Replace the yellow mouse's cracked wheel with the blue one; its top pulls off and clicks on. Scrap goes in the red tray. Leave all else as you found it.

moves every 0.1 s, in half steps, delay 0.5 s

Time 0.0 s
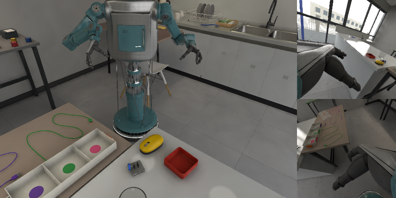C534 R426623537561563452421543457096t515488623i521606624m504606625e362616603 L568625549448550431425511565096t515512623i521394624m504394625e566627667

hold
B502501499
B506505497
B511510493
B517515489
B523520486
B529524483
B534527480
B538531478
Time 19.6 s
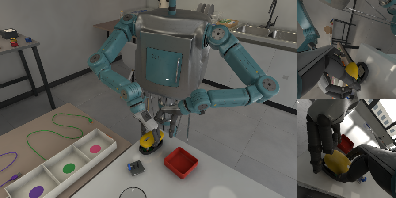C534 R503656404501600499565499424059t514510624i521584625m504584625e441603478 L516651415457583464569505428072t515512623i516394624m506456575e621606427

R421472472482500506500 L493502493512486501500i500510491
R408468481480500506500e448480527 L493502491516482500500t500500497i500512484
R399468494480500504500e440480540 L491502489518476500500t500495493i500511486
R396472506482500504500 L489504487522474502500t501489485i501510491
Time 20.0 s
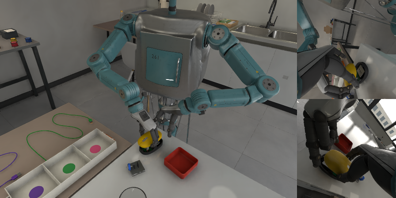C534 R499654402500600496565497425059t515510624i521584625m504584625e439602478 L516651415457583464570505428054t515500626i516405626m506456575e621606426

R397474516482500506500 L488504485524472502500t500490484i500503497
R398476526482500506500 L490504485522472502500t500490488i500503499
R401478538484500506500 L488504485522472502500t499501501i500503499
R406480546486500503500 L488504485522470502500t500496502i502509498m500500498
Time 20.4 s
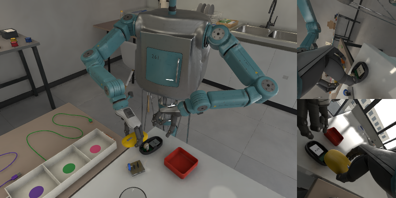C534 R480648397497598482566489425059t516510625i521584625m504584625e429598484 L515652413461587468579513439040t515494623i516421611m506456575e620608427

R416484547490500503500 L488504485524470502500t501497498i500501500m500500499
R430488541492500503500 L488504485524472502500t500495496i500503499m500500499
R453492531 L490504483522472502500t501490495i501508497m500500497
R472496519498500500500 L490506483522472500500t500500499i499498501m500500501
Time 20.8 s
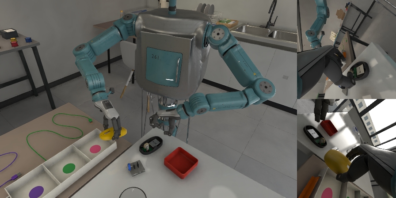C534 R458642402493595470566482427059t516510625i521584625m504584625e416596499 L512653411466591476589523460026t516482608i516427607m506456575e618610427

R487498507 L490506483522472500500t500501500i499495502
L490506483522470502500t500503501
R500500500t501532494m500489498 L490504485522470502500
L490504485522472502500
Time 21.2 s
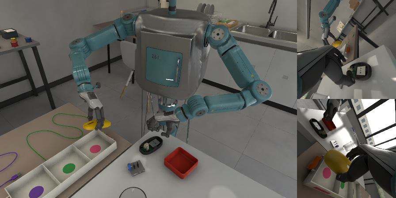C534 R443639410491593464567479429059t516510625i521584625m504584625e409594512 L510654408469594486595529485017t516477606i518433606m506456573e616613428

L490506485524472502500
L490506485524472502500
L490504485522472502500
L490504483522472500500
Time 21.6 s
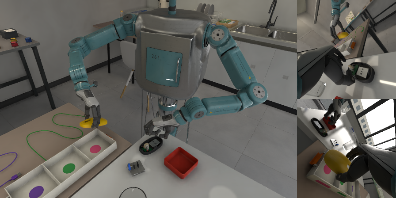C534 R441639411491593463567478429059t516510625i521584625m504584625e408594514 L508655404470595496595530511020t516478606i517428608m506456574e613616430

L490504485522470502500
L490506485522472502500
L491506487520476500500
L493504489516478500500
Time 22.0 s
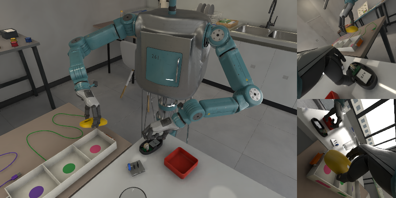C534 R441639411491593463567478429059t515510624i521584625m504584625e408594513 L506656402469595507590527535021t516478606i517428608m506456574e610620431

L495502490512484501500
L497502494508490501500
hold
hold
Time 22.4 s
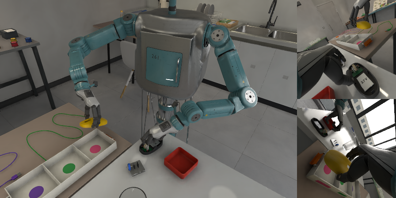C534 R441639411491593463567478429059t515510624i521584625m504584625e408594513 L504657399467593515581521554021t516478606i517428608m506456574e607623433

hold
hold
hold
hold
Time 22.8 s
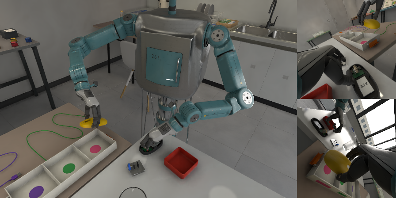C534 R441639411491593463567478429059t515510624i521584625m504584625e408594513 L503657397464591519575516564021t516478606i517428608m506456574e604624434

hold
L494506505
L489514511
L484528520500500498500
L482536522
L487534515
L495526507
hold
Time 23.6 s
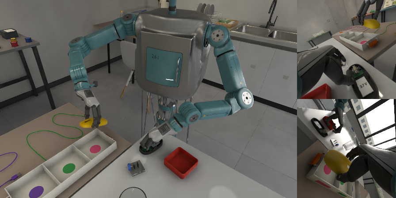C534 R441639411491593463567478429059t515510624i521584625m504584625e408594513 L502659398464591519575516564021t516478606i517428608m506456574e603625434

hold
L500500498
hold
L500500500t500497500i500503500
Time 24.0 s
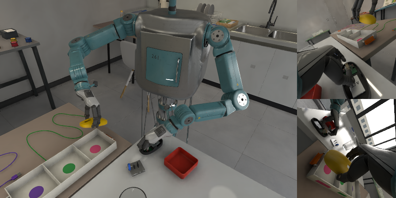C534 R441639411491593463567478429059t515510624i521584625m504584625e408594513 L499665402465592519575516564021t516478606i517428608m506456574e601628437

Lt501495500i501505500
L500502500
Li501505500
Lt500498500i500505500
Li500505500
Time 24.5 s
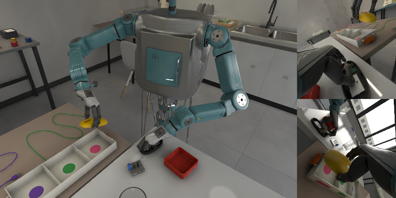C534 R441639411491593463567478429059t515510624i521584625m504584625e408594513 L499666402465592519575516564020t516477606i517429608m506456574e601628437

Lt500501499i500501499
Lt500499498i500502498m500500498
Lt501496498i501504497m500500497
Lt501495498i501505498m500500497
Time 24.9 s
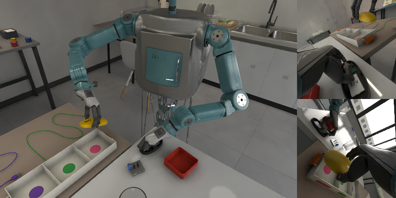C534 R441639411491593463567478429059t515510624i521584625m504584625e408594513 L499666402465592519575516564012t517473607i518435608m506456574e601628437

Lt500494499i501506498m500500497
Li501507498m500500497
Lm500500497
Lm500500497
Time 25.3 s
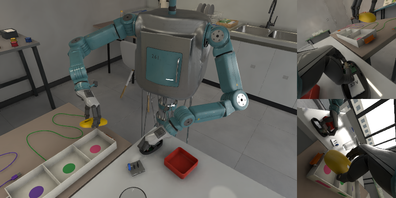C534 R441639411491593463567478429059t515510624i521584625m504584625e408594513 L499666402465592519575516564012t517473606i518436607m506456573e601628437

hold
L500502500t500495497m500500497
hold
Lm500500497
